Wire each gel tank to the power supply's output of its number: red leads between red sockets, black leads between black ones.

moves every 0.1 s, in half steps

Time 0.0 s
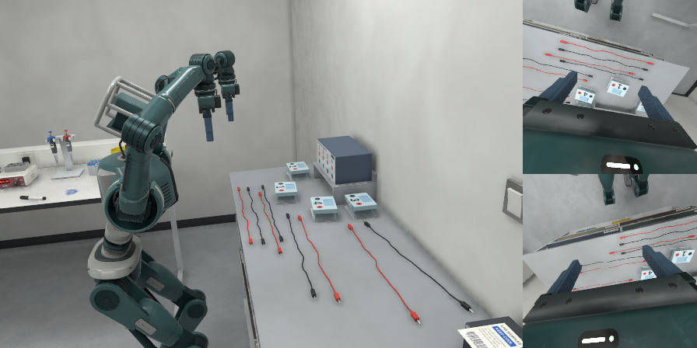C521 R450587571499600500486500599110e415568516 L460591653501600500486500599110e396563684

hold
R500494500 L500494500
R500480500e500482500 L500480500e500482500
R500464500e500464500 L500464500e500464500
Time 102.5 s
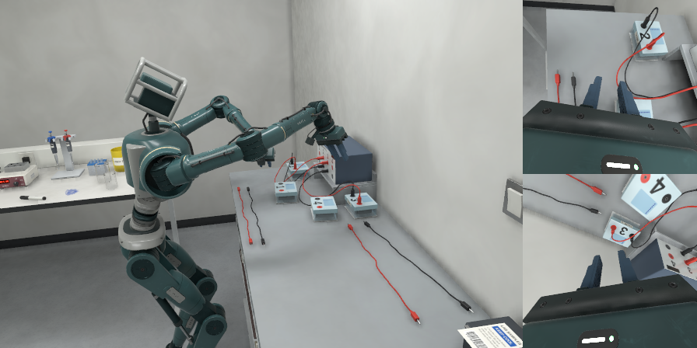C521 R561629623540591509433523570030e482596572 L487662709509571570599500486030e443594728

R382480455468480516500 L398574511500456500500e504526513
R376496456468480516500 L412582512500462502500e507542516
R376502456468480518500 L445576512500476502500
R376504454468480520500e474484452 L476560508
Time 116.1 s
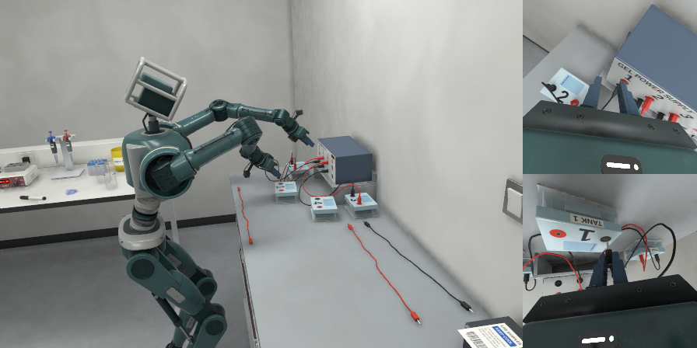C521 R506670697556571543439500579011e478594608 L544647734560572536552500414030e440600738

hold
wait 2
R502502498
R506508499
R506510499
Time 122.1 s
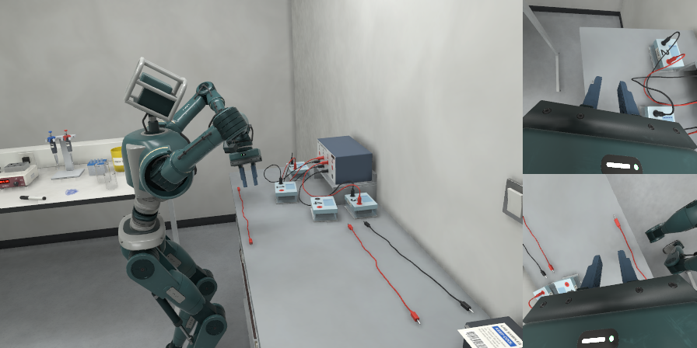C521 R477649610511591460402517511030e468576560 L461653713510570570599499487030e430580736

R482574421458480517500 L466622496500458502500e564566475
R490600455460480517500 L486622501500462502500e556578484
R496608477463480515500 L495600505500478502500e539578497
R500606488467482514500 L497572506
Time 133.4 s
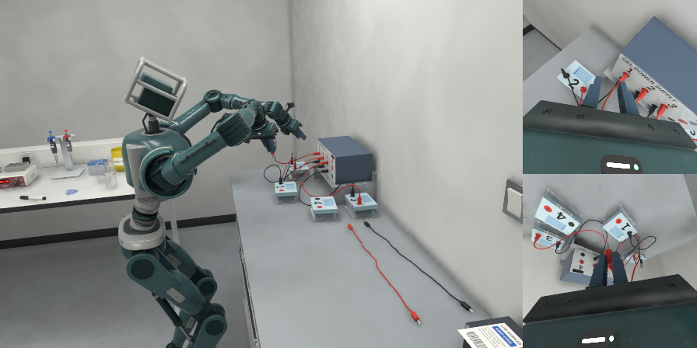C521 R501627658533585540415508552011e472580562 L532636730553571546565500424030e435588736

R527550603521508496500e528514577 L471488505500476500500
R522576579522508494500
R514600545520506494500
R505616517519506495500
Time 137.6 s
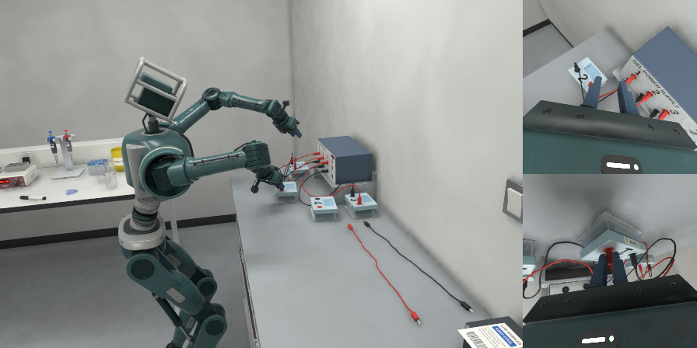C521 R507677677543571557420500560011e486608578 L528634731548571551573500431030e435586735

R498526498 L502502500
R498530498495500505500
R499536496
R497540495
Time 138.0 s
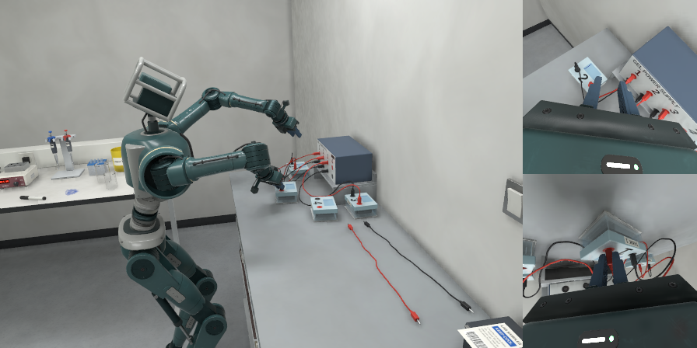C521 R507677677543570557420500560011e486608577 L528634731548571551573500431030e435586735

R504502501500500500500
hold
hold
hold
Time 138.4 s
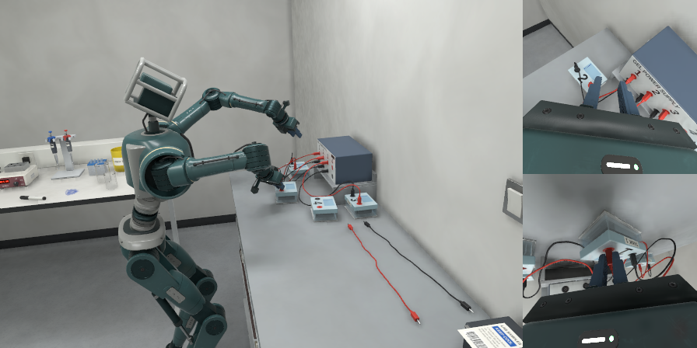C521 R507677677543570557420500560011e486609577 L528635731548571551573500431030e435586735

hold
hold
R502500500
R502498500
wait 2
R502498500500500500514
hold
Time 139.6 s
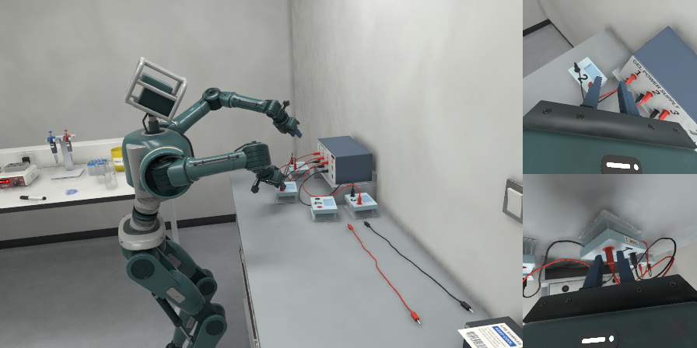C521 R508676677543570557420500560025e486608577 L528635731548571551573500431030e434586736

R477460469492496500500 L456500561500478500500
R474448465478488500500e477416492 L439500588500468500500
R478442467462478499500e468396510 L427500604500464500500
R483436472455474500500e464404518 L422500611500462500500e454510550
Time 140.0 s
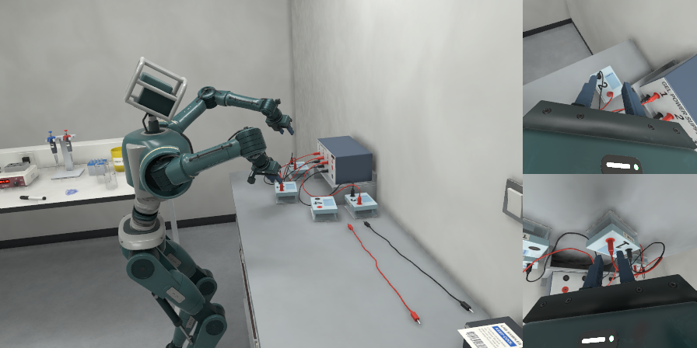C521 R503665670539578549415510552025e481592575 L516634749536571561586500449045e427585744

R483436472455474502505 L425500608500462502500e456518549
R476450457455474502500 L434500593500466502500e463514536
R467466437457474502500 L447500574500472500500e471508525
R465474426457474502500 L470500541500484500500
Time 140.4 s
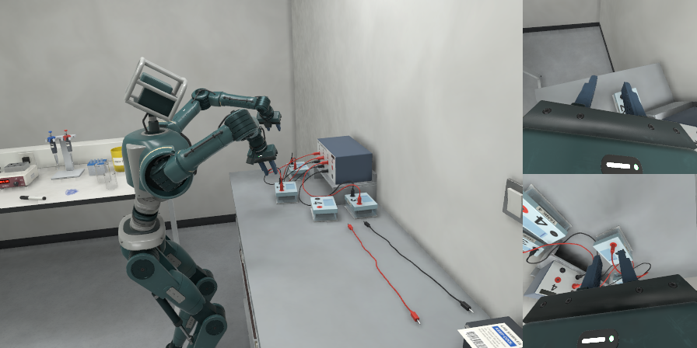C521 R498654662531590530408521532030e475580575 L502635768521571567595500470045e418588753

R467478425455476500500 L490500512
R471480427457478500500
R473482436463480501500
R483490462478488500500
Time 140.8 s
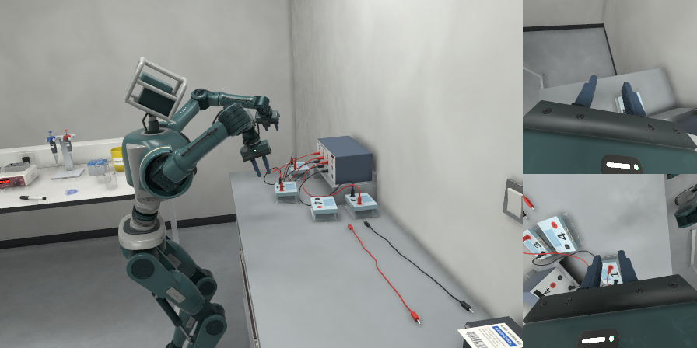C521 R490649645527596503404527504030e471575572 L500634772518571568597500475045e417588753

hold
hold
hold
hold
hold
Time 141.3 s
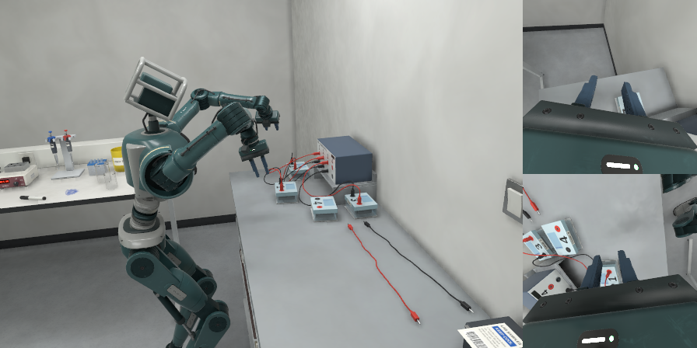C521 R489648643527596500404527502030e471574572 L500634772518571568597500475045e417588753

B500499496
B500496484
R500500498 B500491468
B500486453
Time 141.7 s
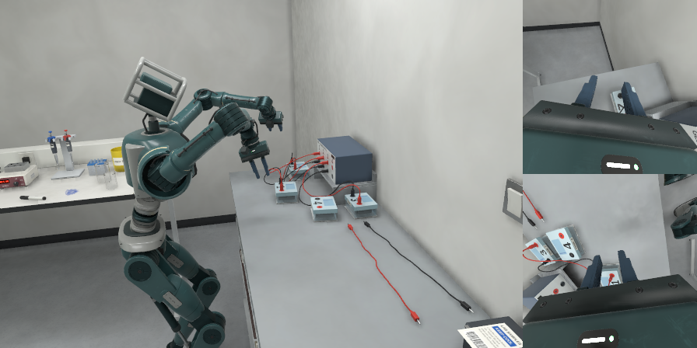C521 R490648637527596498404527506030e468574566 L507635764521572567595500470045e424588750

L501498496502500500500 B501483443
B501481436
L500500500 B500481433
B499481435
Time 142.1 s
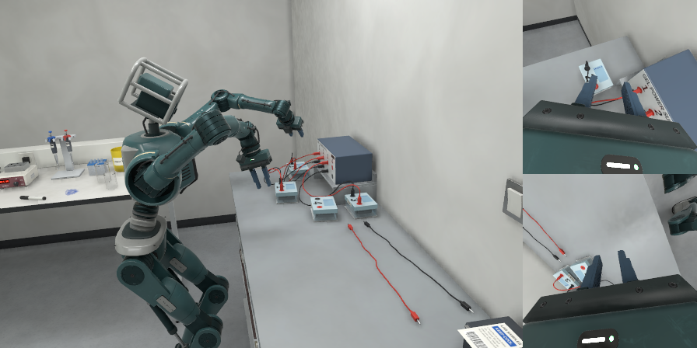C521 R490648608526596493407527525030e455574543 L531635730533571562588500452045e447588732

B500483442
B500487453
B500491467
B500496484
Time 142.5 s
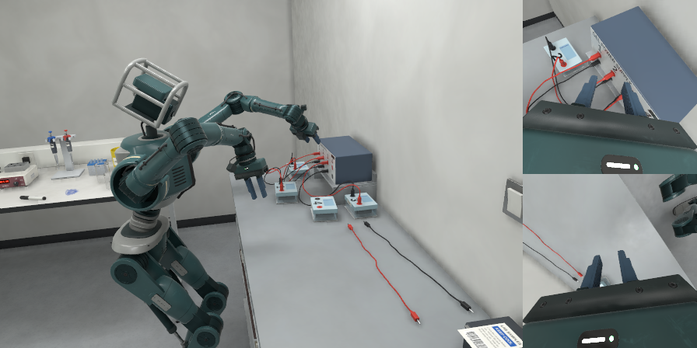C521 R486648586525596490412527538030e442574527 L545634700542571556580501440045e462588715

B501498492
B502496484
B504492468
B506488453
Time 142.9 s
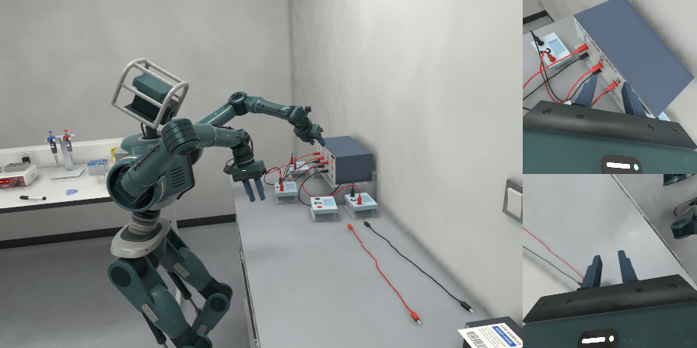C521 R485648578524596488414527543030e437574522 L550635690546571554576500435045e468588708

B507484442
B507482435
B507483433
B507484435
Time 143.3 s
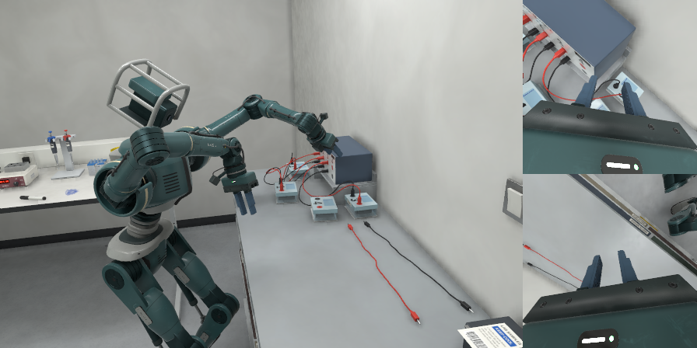C521 R477648551522596484424527559030e419574506 L562634648555571544562500422045e485588683

B507485442
B506487453
B504491466
B502496481
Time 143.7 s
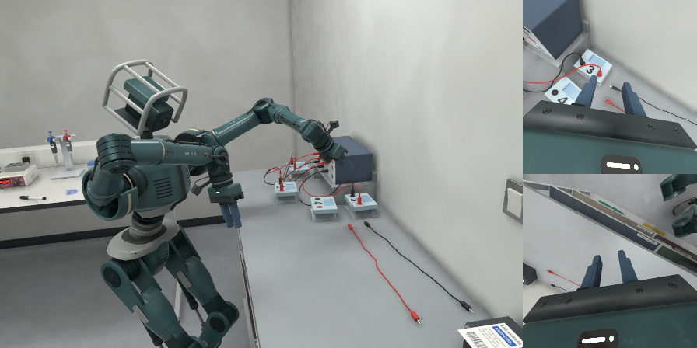C521 R467648532519596481434527570030e403574495 L566634614561571535550501413045e495588660

B501499491
B503497485
B507493469
B510490453
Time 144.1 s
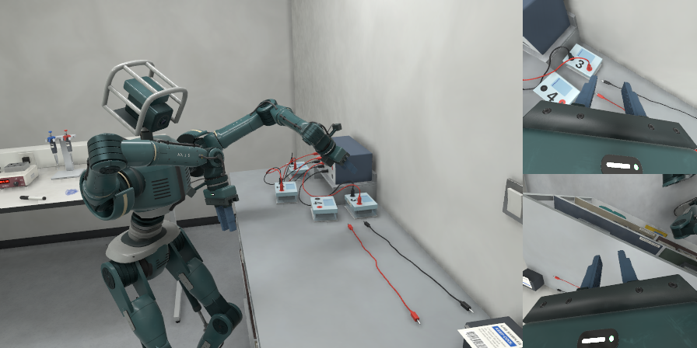C521 R463648526518596479438527574030e397574493 L567634603563571531544500410045e499588652

B513488442
B514486436
B515486434
B514487436
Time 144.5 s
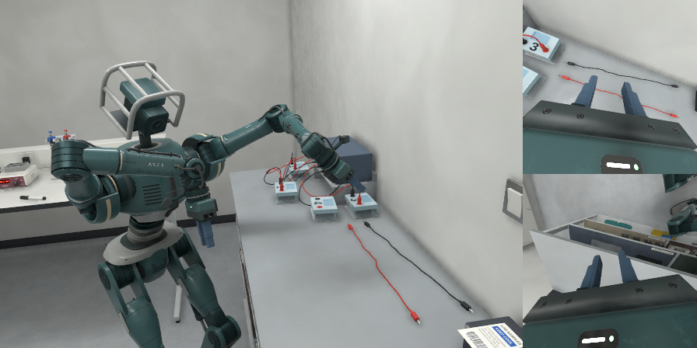C521 R451648507514596477451527583030e378574484 L566635565567571521529500404045e508588621

R500500500 B512488444
B509490455
B506494470
B503498486
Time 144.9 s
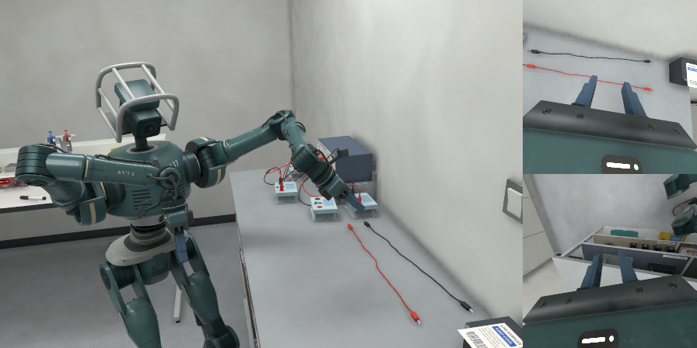C521 R435648490510596475466527590030e362574481 L558634528570571509512501401045e511588598

hold
hold
hold
hold
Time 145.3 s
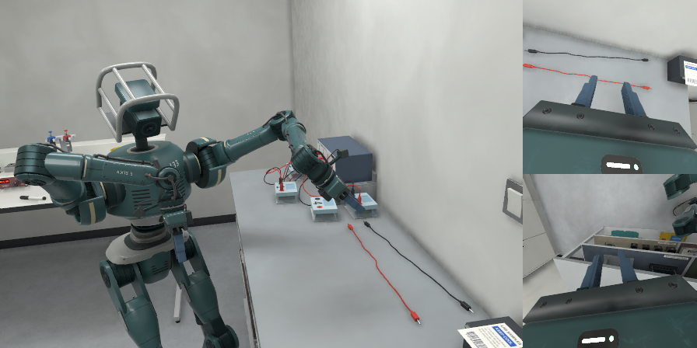C521 R435648490510596475466527590030e362574481 L558634528570571509512500401045e511588597

hold
hold
L510516532500486500500e512520514
L522532567500472500500e519532528
L532544591500464500500
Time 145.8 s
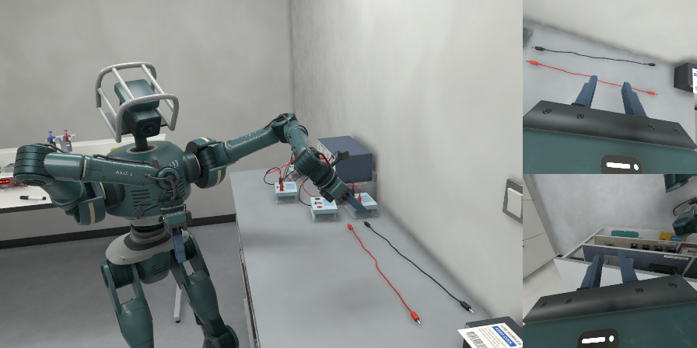C521 R435648490510596475466527590030e362574481 L561638535569571516522500402045e513592600

L533548604500456500500
L534554612500454500500
L534554612500454500500
L532552612500452500500e508524534
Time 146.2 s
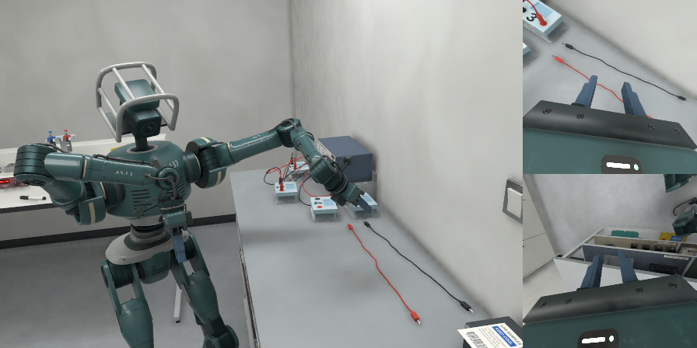C521 R435648490510596475466527590030e362574481 L568649559560571538554500416045e516599610

L532552610502452500500
L533550608500454500500
L530552609500454500500e508542532
L529554607500454500500
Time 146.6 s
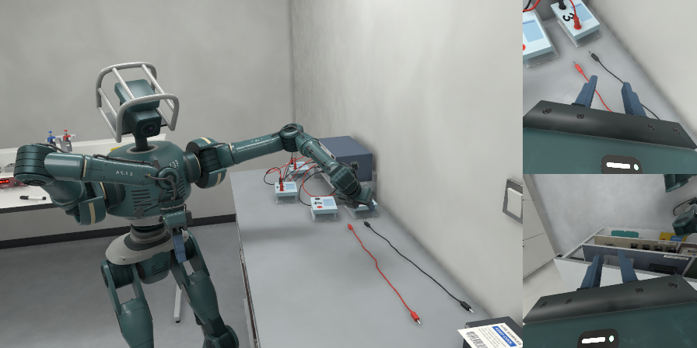C521 R435648490510596475466527590030e362574481 L575661583542571557580500440045e518606617

L529558605500454500500
L527566595500456500500
L521572581500460500500
L513568551500476500500
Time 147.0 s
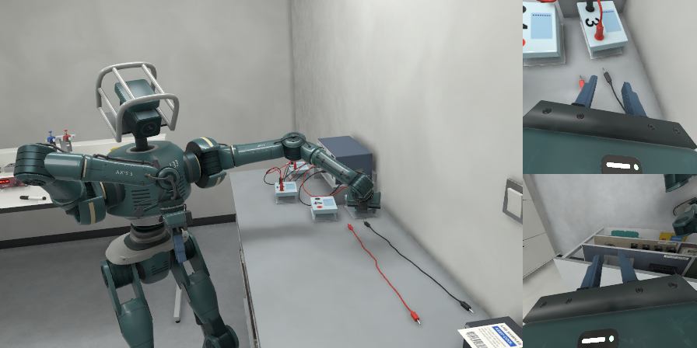C521 R435648490510596475466527590030e362574481 L581675604520571568596500471045e519614618

L506556522500492500500
L503532507
hold
hold
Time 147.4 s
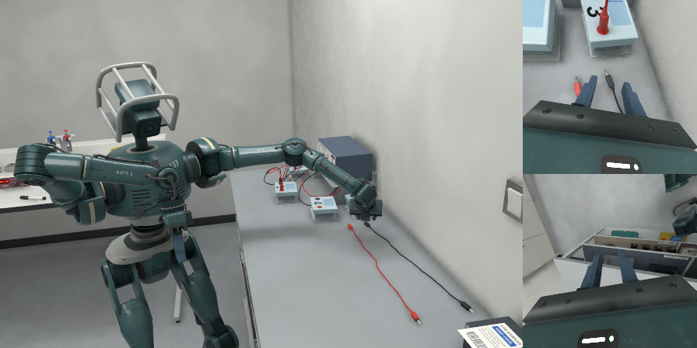C521 R435648490510596475466527590030e362574481 L582683608518571568597500475045e519618616

hold
hold
L503508507500498498494
L507518516500496498500
L509526518500496500500
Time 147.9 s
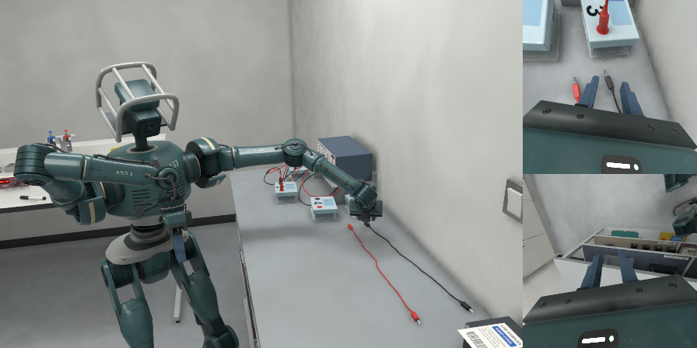C521 R435648490510596475466527590030e362574481 L583685609517571569597500476039e519619616

L507528516500496500500
L504526509
L501520504
L502518502
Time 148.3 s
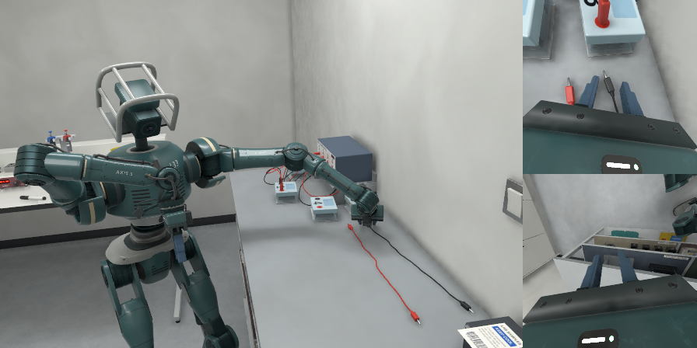C521 R435648490510596475466527590030e362574481 L584690611516571569597500478039e519622615

L500516500
hold
L500506500
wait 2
L500504500
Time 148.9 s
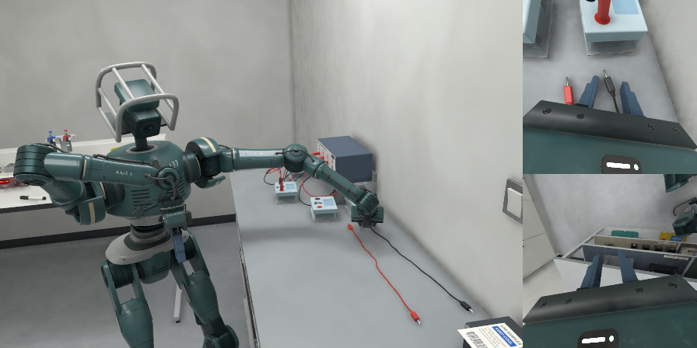C521 R435648490510596475466527590030e362574481 L584692612516570569597500478039e519623614

L500502500498500500461
hold
hold
hold
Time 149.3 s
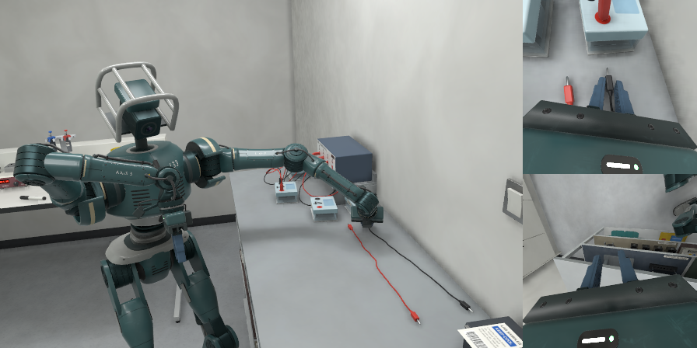C521 R435648490510596475466527590030e362574481 L584692611516571569597499478017e519623614

hold
hold
R499502496500498502500 L500496498
R495512471497492507500 L496466489500502500500
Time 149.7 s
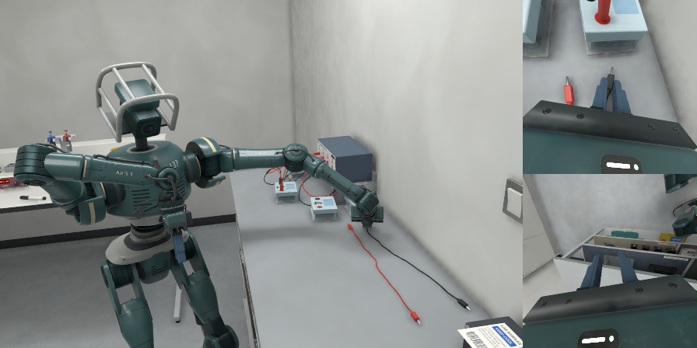C521 R435648490509596475465527590030e362574481 L584692611516571569597499478011e519623614

R491524441492486513500 L486432475500506500500
R486532414488480518500 L460424452500514500500
R484538399487476524500 L431436432502520502500
R486542392487474526500e511526486 L415450423502522502500
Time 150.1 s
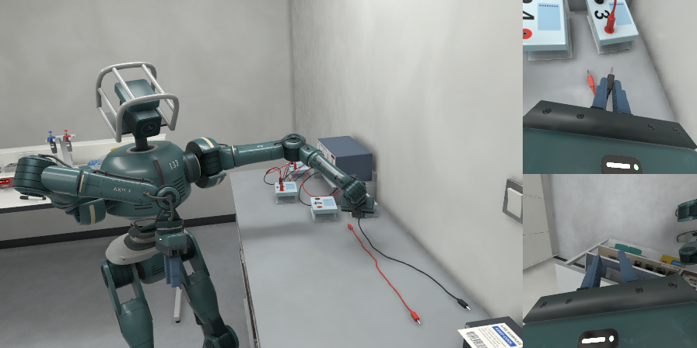C521 R432656469498594467447527580030e362580477 L573676599525571566594500466011e519615621

R484542389485474526500e512524488 L409460422500524500500
R484540391485472524500e508542479 L407464421500524500500
R486540392485472524500e505554474 L405464421502524502500
R486542390485474524500e505560474 L403466419502524502500
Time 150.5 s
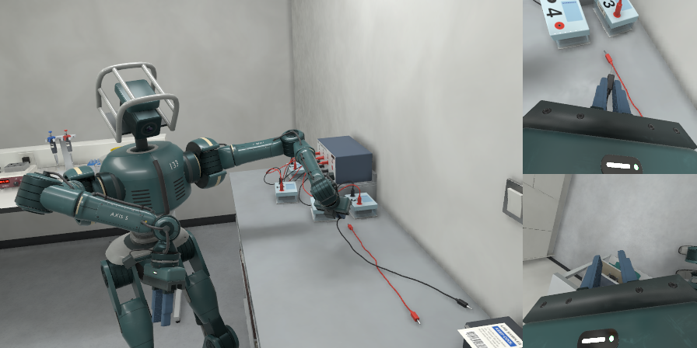C521 R428666444489589456426522564030e364589473 L552667582537570560585499448011e518611622

R485540393485474524500e508554479 L403466419500524502500
R489534408486476520500e507548483 L405466419500524502500e499468443
R492526425489482516500e506540489 L405466419502524502500e493456429
R496514457492490509500e505522495 L404466417502524502500e487450420
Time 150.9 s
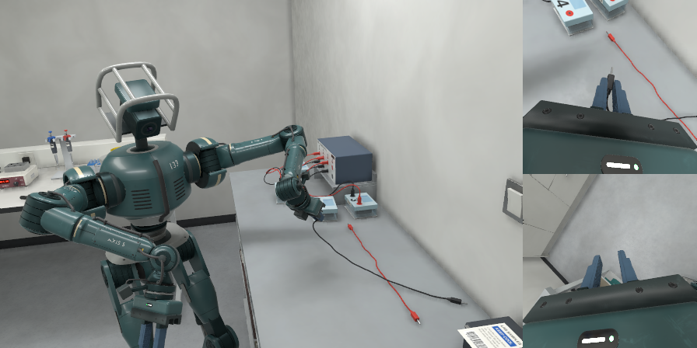C521 R425672427483583447415515551030e366600469 L534660566547571553575499434011e518604610

L404466417500524502500e475438414
L401466418500524502500e459418407
L403466421500524500500e446420406
L403466419500524500500e435428411
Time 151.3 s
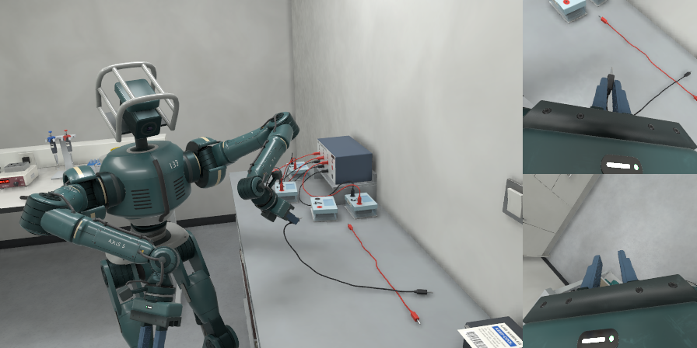C521 R425673425484582446414516549030e366600469 L510652546557570542560500420011e509588590

L405466419500524502500e434446418
L406464417500524502500e425450423
L405466419498524502500e422456428
L405466419498524500500e419466434
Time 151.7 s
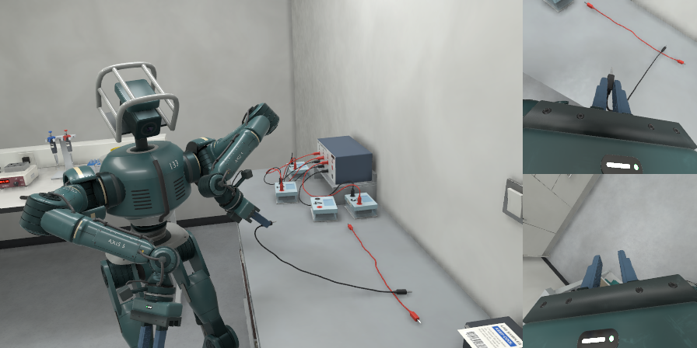C521 R425672425484582446414516549030e366600469 L489644528564571531544500410011e493577572

L405464419500526500500e411468441
L406464417500526500500e413478445
L407464419498524500500e407478454
L419472432498520502500e417484466
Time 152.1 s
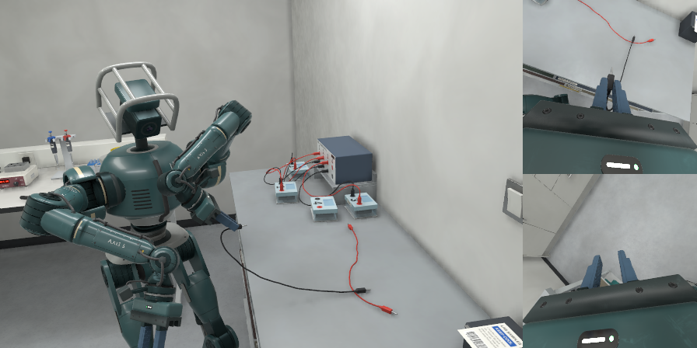C521 R425673425484582446414516549030e366600469 L468636511568571519527500404011e472571560

L437478447500518502500e440496474
L467488471500510500500e470502484
L492496490
hold
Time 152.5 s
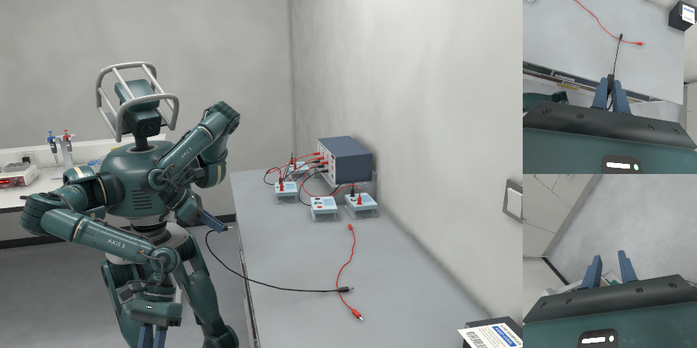C521 R425673425484582446414516549030e366600469 L462634505569571515521500402011e464571556

hold
hold
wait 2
L502498502
hold
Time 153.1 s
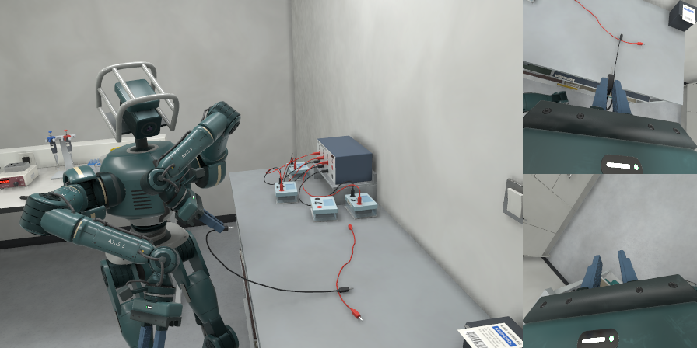C521 R425673425484582446414516549030e366600469 L462634505569571515521500402011e464570556

hold
hold
B499501504
B496504515
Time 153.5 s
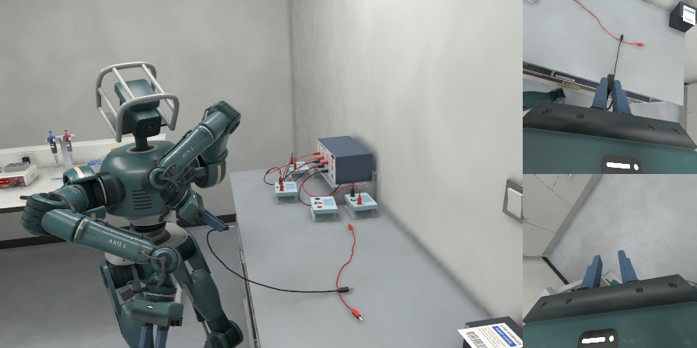C521 R427673426484582446414516549030e366600469 L463634506569571515522500402011e464570557

B492507531
L502500502 B488510546
B484512557
B482514564
